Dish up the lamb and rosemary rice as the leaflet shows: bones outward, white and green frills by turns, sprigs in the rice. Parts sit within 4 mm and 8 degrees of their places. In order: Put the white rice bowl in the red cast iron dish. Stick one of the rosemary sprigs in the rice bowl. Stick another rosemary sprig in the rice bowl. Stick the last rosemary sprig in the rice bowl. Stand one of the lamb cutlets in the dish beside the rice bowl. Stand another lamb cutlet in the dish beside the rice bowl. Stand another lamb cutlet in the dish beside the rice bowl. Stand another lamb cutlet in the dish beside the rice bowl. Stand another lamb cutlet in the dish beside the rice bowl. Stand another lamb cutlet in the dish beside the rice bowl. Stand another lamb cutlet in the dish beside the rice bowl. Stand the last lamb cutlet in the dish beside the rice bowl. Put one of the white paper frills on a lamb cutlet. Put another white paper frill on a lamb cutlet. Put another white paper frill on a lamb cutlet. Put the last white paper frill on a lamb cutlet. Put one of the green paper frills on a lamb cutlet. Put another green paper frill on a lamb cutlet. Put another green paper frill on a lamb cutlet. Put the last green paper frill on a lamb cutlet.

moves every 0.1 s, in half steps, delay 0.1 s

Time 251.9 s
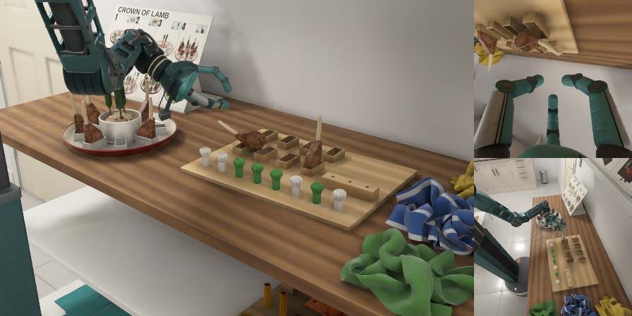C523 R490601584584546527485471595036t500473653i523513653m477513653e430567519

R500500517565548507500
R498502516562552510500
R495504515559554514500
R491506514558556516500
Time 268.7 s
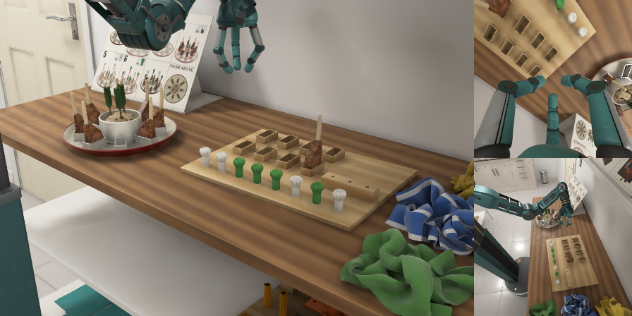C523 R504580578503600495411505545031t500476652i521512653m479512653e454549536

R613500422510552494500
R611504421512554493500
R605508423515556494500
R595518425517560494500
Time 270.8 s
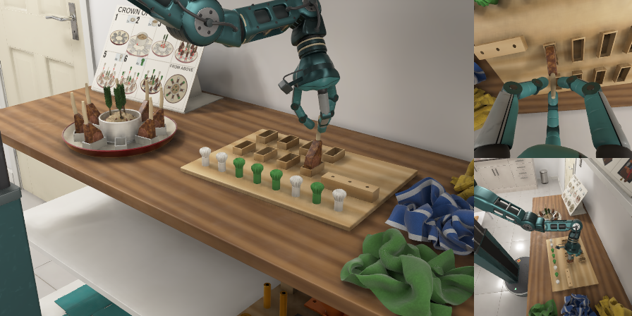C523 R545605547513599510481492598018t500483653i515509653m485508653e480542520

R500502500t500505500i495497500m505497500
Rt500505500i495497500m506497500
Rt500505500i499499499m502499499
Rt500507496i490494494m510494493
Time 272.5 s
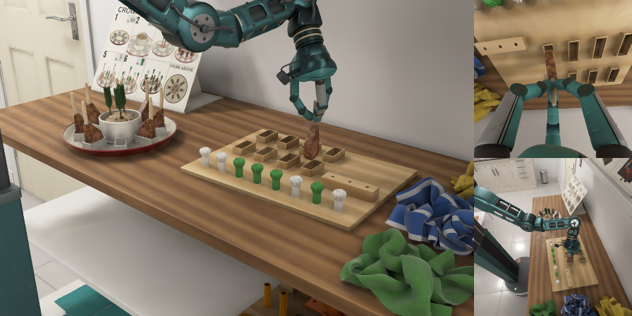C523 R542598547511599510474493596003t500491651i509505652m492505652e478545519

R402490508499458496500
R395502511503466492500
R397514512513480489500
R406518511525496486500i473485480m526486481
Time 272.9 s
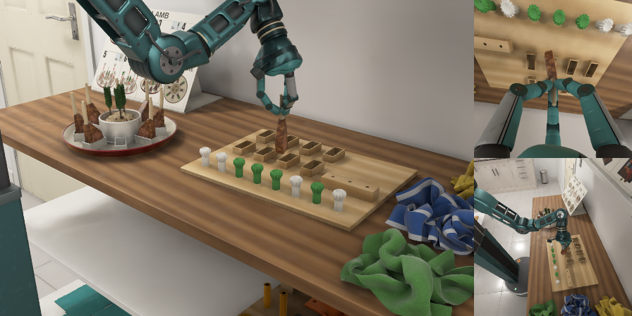C523 R522596549512598514450494586003t500491651i509505652m492505652e463559515

R414520512537514486500
R420520514545528489500
R429518515551544493500
R437516516554552501500m526487481
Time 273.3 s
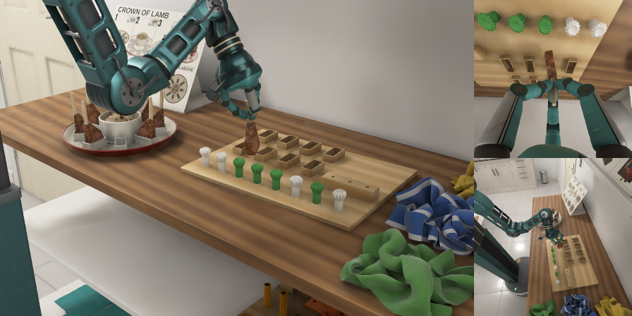C523 R505600552525590537459476588003t500491651i509505652m492505652e445570503

R447514514554558507500
R454514514551560515500m526487481
R459512511547562521500m526487481
R463512510544562526500m526487481
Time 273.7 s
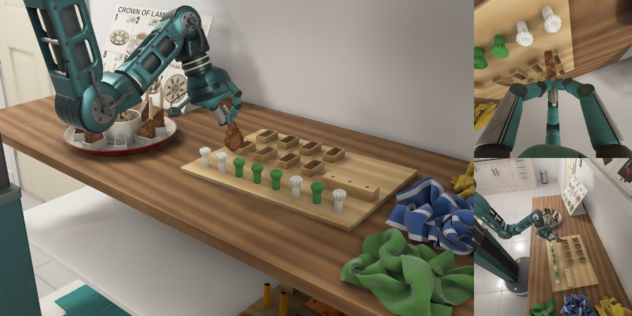C523 R495603556539574554497443582003t500491651i509505652m492505652e434575492

R464510512539564530500m526487481
R466510511536564533500m526487481
R466508511531566535500m526487481
R467506509528566539500m526487481
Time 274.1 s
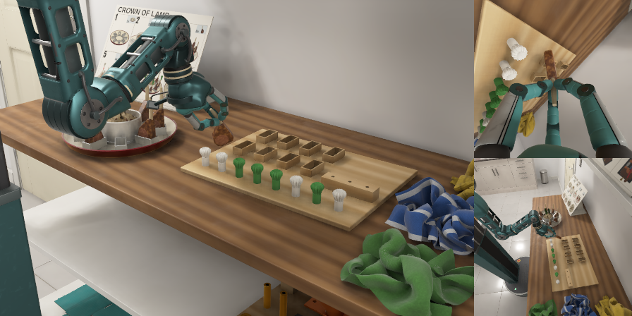C523 R487605558550569553543428554003t500491651i509505652m492505652e430576487

R466504511522566541500m526487481
R468504510518564542500m526487481
R466502511513564544500m526487481
R463500510509566546500m526487481
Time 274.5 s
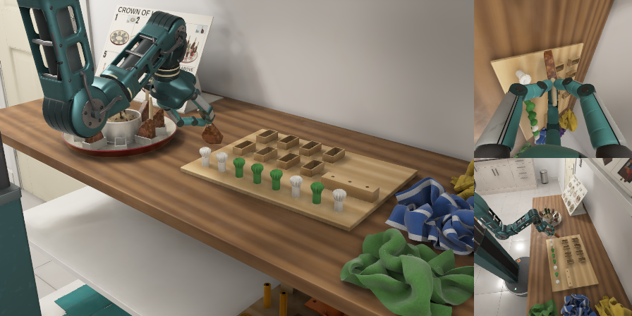C523 R480606560551576540578440515003t500491651i509505652m492505652e430575488

R461498511504566548500m526487481
R459496511499564548500i473485479m526487481
R458492514493564548500m526487481
R452488514488562547500m526488481
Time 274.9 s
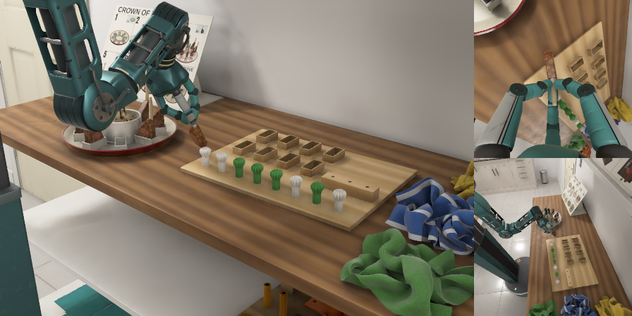C523 R472606562538590520591468474003t500491651i509505652m492505652e433575493

R444482517482560548500m526488481
R437478520477558545500m526488481
R427472526475550540500m526488481
R418468532478538532500i473485479m526488481
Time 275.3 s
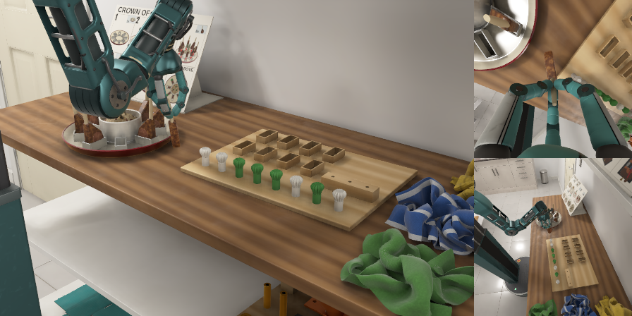C523 R459602565510599497579490440003t500491651i509505652m492505652e437572503

R415464535483520524500i473485479m526488481
R413466536489504515500i473485479m526488481
R415472535496488506500i473485479m526488481
R419482535501476502500i473485479m526488481
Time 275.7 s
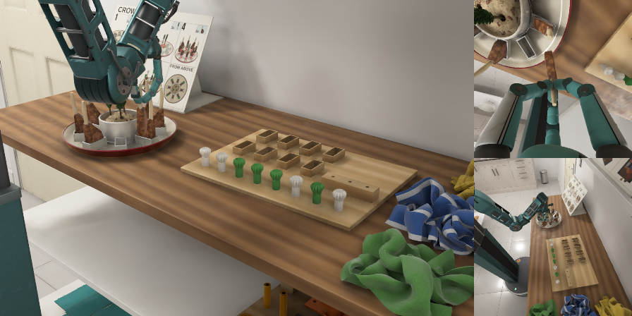C523 R441595572495599485573493432003t500491651i509505652m492505652e437569512

R434500528502468499500i473485479m526488481
R450518521504468499500i473485479m526488481
R472532511502478499500i473485479m526488481
R489534504502488499500t501518489i473485479m526488481
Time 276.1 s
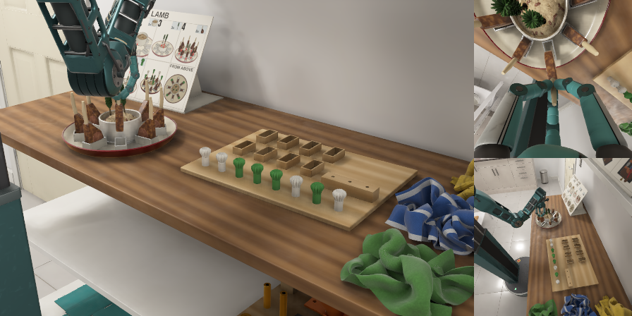C523 R428597577499599486585493448003t500491651i509505652m492505652e433567518

R498524501t501518489i473485479m526488481
Rt501518489i473485479m526488481
Rt501518489i473485479m526488482
Rt501518489i473485479m526488482
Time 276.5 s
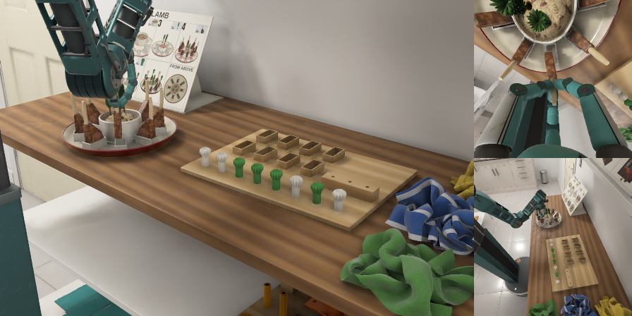C523 R428601578500599486587493451003t500491651i509505652m492505652e432568517

R500500500t501518489i473485479m526488482
R499502498506500493500t501518489i473485479m526489482
R497504499511498489500t501518489i473485479m526489482
R497508499507498491500t501518489i473485479m526489482
R499510498t501518489i473485479m526489482
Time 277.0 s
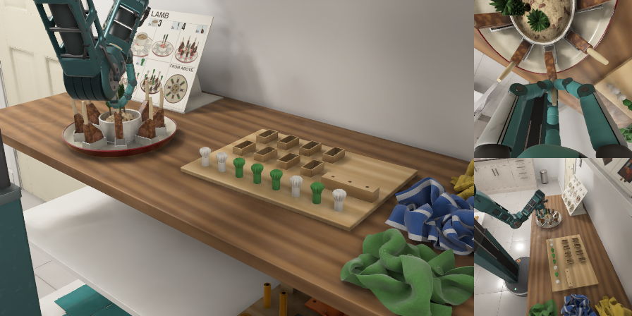C523 R428601578504599490587492451003t500491651i509505652m492505652e431569515

R500512500t501518489i473485479m526489482
R501512502t501518489i473485479m526489482
R501512502t501518489i473485479m526489482
R500512500t501518489i473485479m526489482
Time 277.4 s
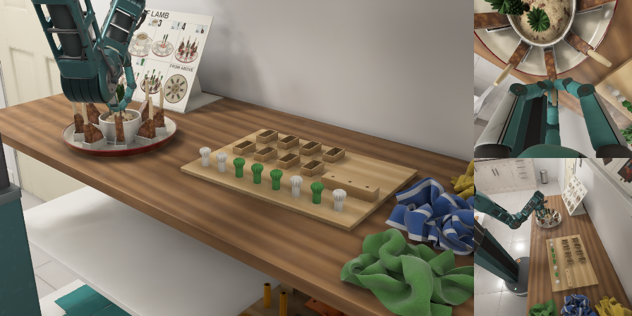C523 R428603578506599491587490452003t500491651i509505652m492505652e430569514

R499512498t501518489i473485479m527489482
R499512498t501518489i473485479m527489482
R500512500t501518489i473485479m527489482
R500512500t501518489i473485479m527489482
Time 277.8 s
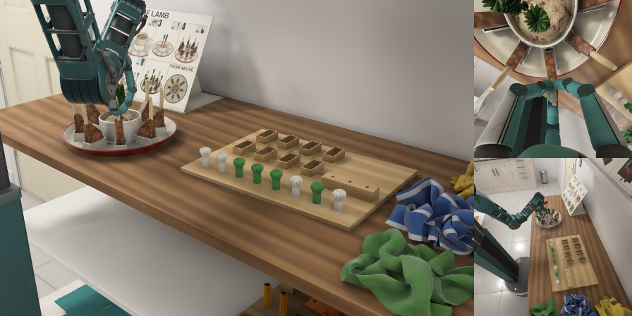C523 R428606578506599491587490452003t500491651i509505652m492505652e430570513

R500512500t501518489i472485479m527489482
R500512500t501518489i472485479m527489482
R500510500t501518489i472485478m527489481
R500506500t501518489i472485478m527489481
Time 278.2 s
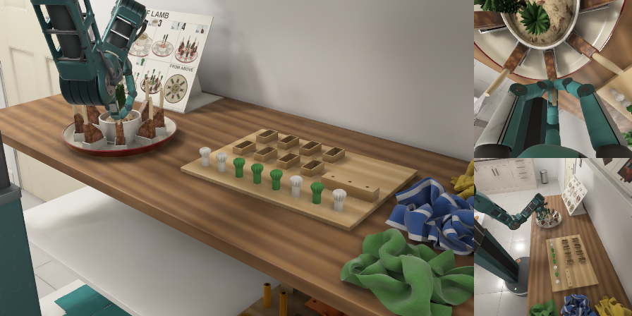C523 R428609578506599491587490452003t500491651i509505652m492505652e430570512

Rt501518489i472485478m527489481
Rt501518489i472485478m527489481
Rt501518489i472485478m527489481
R500500500t501515491i476487482m523490485
Rt500507497i489494494m510496495
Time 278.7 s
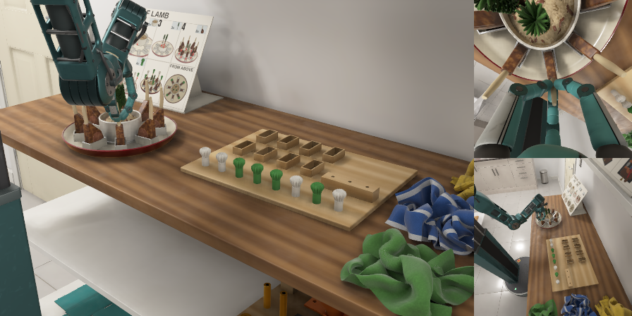C523 R428609578506599491587490452003t500491651i509505652m492505652e430570512

Rt500499500i501500500m499500500
Rt500499500
Rt500499499i501501499m499501499
Rt500498499i501501499m499501499
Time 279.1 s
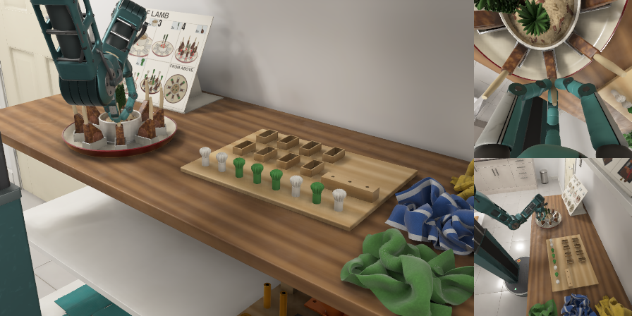C523 R428609578506599491587491452008t500488652i511506653m490506653e430570512

Rt500496500i503502500m496502500
Rt500495500i504502500m495503500
Rt500497501m496502500
Rt500498501m498501500
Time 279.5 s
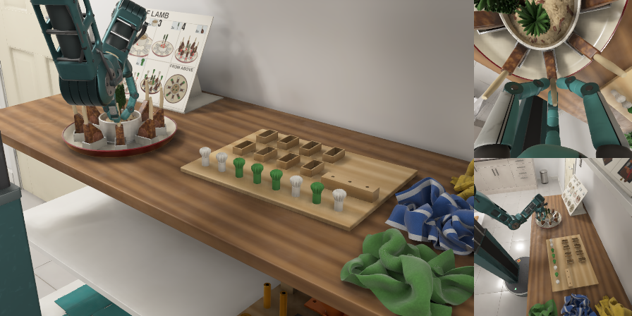C523 R428610578506599491587490452016t500484652i514508652m486508652e430570512

hold
hold
R500482500t500495500i504502500m496502500
R500464500t500490500i509505500m491505500
R500448500t500490500m491505500
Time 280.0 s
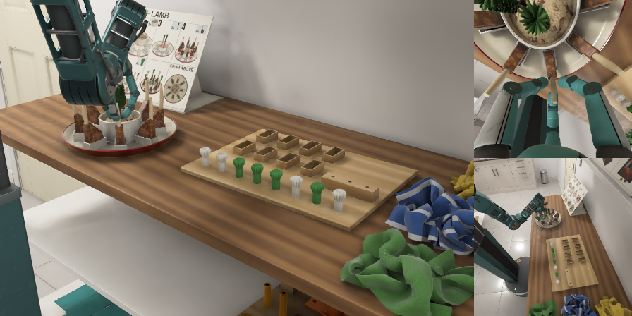C523 R428607578506599491587491452022t500480653i517510652m484510652e430570512

R501444497500500500500
R507444497503504501500
R519450495503510503500
R542464486506516504500
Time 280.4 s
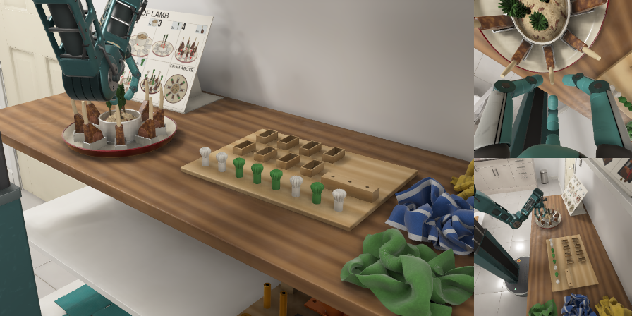C523 R428596577505600492586492450039t500472653i524514652m476514652e431568515

R566482477508522503500
R594504459508524503500
R613520450505524502500
R622532444503524501500
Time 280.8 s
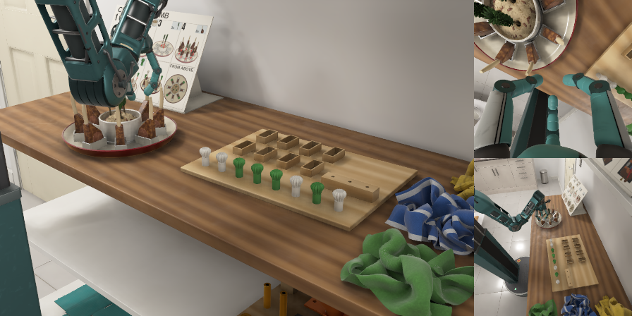C523 R443594572501600497578497437039t500472653i524514652m476514652e435570511

R622538444502526499500
R620544443502526499500
R613552443502526499500
R595560452502524499500
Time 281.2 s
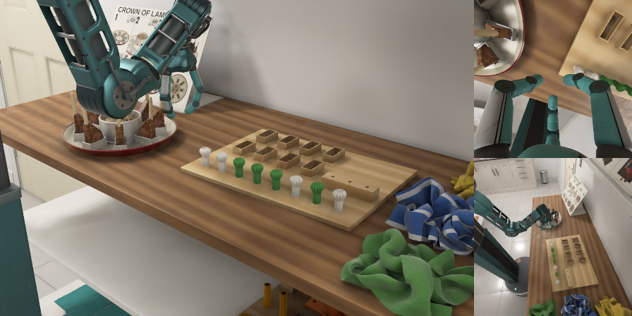C523 R468602560500600499565500424039t500472653i524514652m476514652e441572502

R572564464501518497500
R543560479501510497500
R518550491
R504528499499502498500
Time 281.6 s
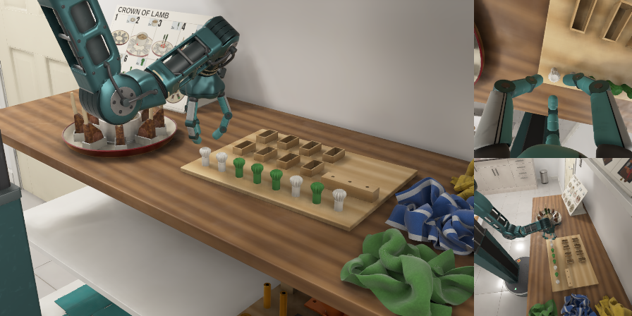C523 R481614553499600500556500417039t500472653i524514652m476514652e443572497

hold
hold
hold
R501512502t500503500i498499500m502499500
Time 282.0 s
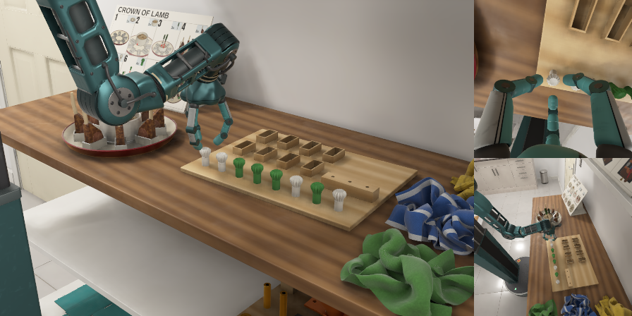C523 R481616553500600500556500417039t500472653i524514652m476514652e442573496

R501524502t500505500i496498500m504498500
R500528500t500505500
R500524500502500499500t500505500i496498500m504498500
Rt500505500i496498500m504498500
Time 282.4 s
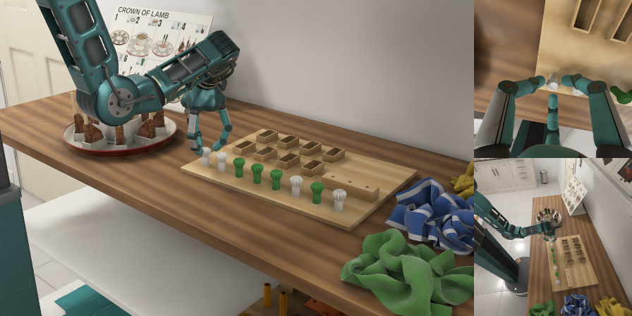C523 R481621554500600500556500417031t500477653i521512652m479512652e442573496

R500504500t500505500i496498500m504498500
Rt500505500i496498500m504498500
Rt500505500i496498500m504498500
Rt500501500i499500500m501500500
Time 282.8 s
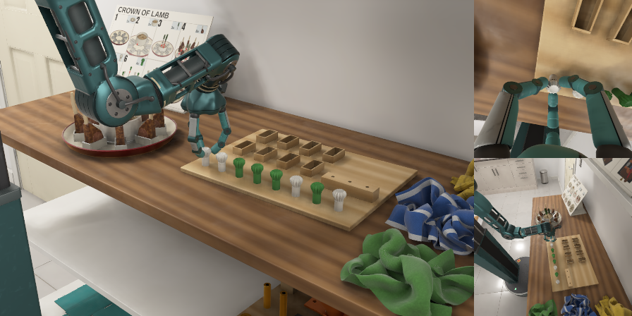C523 R481622554500600500556500417022t500482653i517510653m482510653e442573496

Rt500503498i495497498m505497498
Rt500507496i491495495m509495495
Rt500509495i489493494m511493494
R500498500
